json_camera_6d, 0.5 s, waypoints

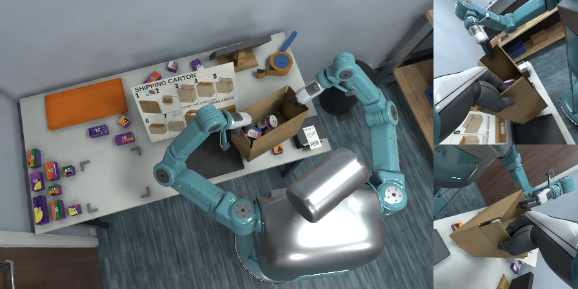R 299 -163 1216, -13 8 99, -84 52 -15, 0, tips 16 41 124, 23 53 125, 5 54 125. L 89 -43 1183, 7 39 92, -84 52 -15, 0, tips 17 -39 124, 22 -52 125, 5 -52 125. Base. Camera 2226, -1 -30 -96
{"right": {"position": [0.299, -0.163, 1.216], "rotation": [0.524, 0.852, -0.001, -0.842, 0.518, -0.150], "gripper": 0.000, "thumb": [0.016, 0.041, 0.124], "index": [0.023, 0.053, 0.125], "middle": [0.005, 0.054, 0.125]}, "left": {"position": [0.089, -0.043, 1.183], "rotation": [0.533, 0.762, -0.368, -0.843, 0.516, -0.152], "gripper": 0.000, "thumb": [0.017, -0.039, 0.124], "index": [0.022, -0.052, 0.125], "middle": [0.005, -0.052, 0.125]}, "base": [0.000, 0.000, 0.000]}

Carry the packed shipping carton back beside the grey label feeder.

{"right": {"position": [0.299, -0.163, 1.215], "rotation": [0.525, 0.851, 0.000, -0.842, 0.519, -0.148], "gripper": 0.000, "thumb": [0.018, 0.065, 0.113], "index": [0.019, 0.036, 0.116], "middle": [0.005, 0.046, 0.121]}, "left": {"position": [0.088, -0.043, 1.182], "rotation": [0.533, 0.762, -0.368, -0.843, 0.516, -0.153], "gripper": 0.000, "thumb": [0.019, -0.064, 0.112], "index": [0.020, -0.036, 0.117], "middle": [0.005, -0.042, 0.120]}, "base": [0.029, -0.087, 0.051]}
